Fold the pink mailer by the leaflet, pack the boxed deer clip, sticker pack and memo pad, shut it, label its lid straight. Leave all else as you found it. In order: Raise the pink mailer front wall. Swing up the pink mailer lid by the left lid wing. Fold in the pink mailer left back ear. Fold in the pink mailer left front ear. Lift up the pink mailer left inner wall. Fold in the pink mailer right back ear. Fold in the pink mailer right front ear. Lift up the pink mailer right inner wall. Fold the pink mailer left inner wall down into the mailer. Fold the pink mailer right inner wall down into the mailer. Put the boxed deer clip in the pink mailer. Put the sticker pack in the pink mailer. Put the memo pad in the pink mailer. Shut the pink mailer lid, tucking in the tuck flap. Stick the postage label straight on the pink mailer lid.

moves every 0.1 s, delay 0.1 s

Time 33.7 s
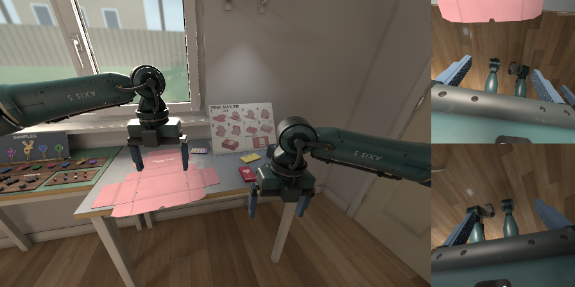C526 R539584315501600499600499503110e610539291 L467562333500600499600500503110e406519290 E499526

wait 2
L503500499499500498500
L507501497499499496500
L512502494498498493500e498500499
L517502491496497490500e497500498
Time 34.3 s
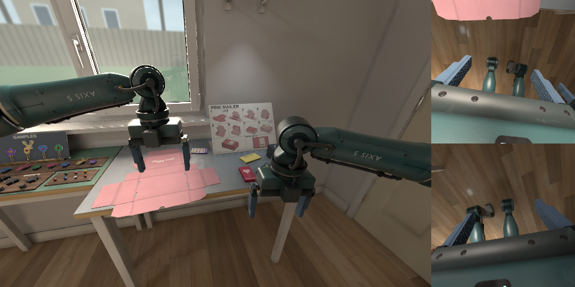C526 R539584315501600499600499503110e610539291 L469562332504600498600496504110e405519290 E499526

L521500489495497487500e496501498
L525499487494496485500e495502497
L529496485492494482500e494502497
L533492483490492480500e493504497
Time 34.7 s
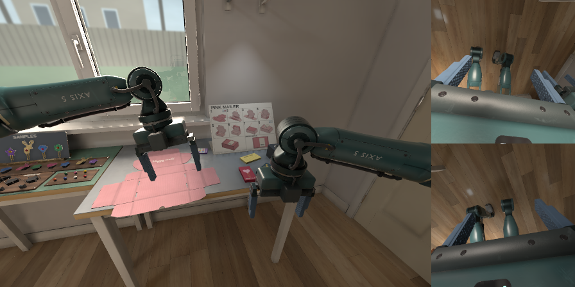C526 R539584315501600499600499503110e610539291 L478562327523597491597477510110e404519289 E499526

L536487481488490477500e492503496
L537482481486488476500e491503495
L537476482483486475500e491504495
L537470484480484474500e491505495
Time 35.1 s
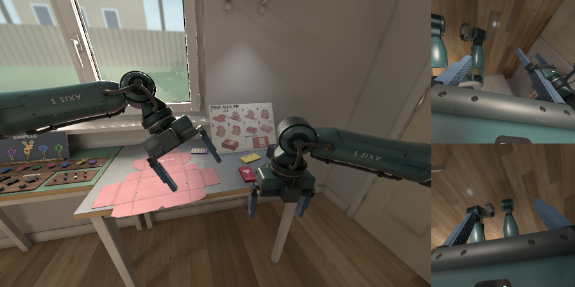C526 R539584315501600499600499503110e610540291 L493556319556581481581451532110e401521288 E499526

L534464488477481473500e490505494
L530459493474479473500e489505493
L524456501471477473500e489505493
L518455509467476473500e489506493
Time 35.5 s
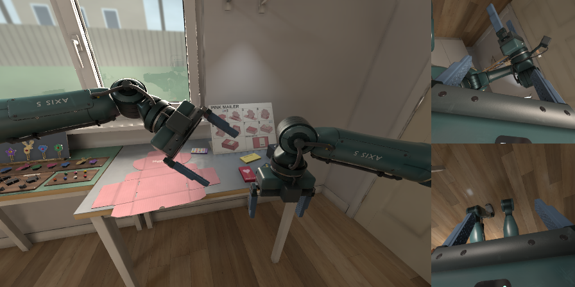C526 R539584315501600499600499503110e610539291 L507540315587546480545445570110e397522286 E499526

L510456518464475474500e489505492
L502462526461474476500e489506492
L495469534458472478500e489507492
L487479539456472480500e490506492
